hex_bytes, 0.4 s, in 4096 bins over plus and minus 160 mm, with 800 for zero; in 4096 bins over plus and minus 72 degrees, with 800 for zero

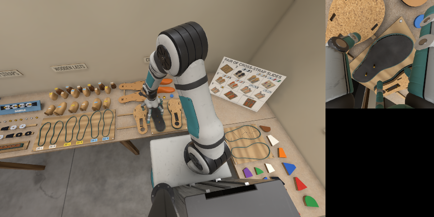R -68 786 441, 1 100 1, 100 -1 6, 134, tips 0 -75 147, 113 -37 129, 44 61 147, -44 60 147, -112 -36 130. Base. Camera 862, 0 87 49, 100 0 0

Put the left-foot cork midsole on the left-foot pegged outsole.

77F3F68F77FF81881725A800800800800800800800800800800800800800800800800800800
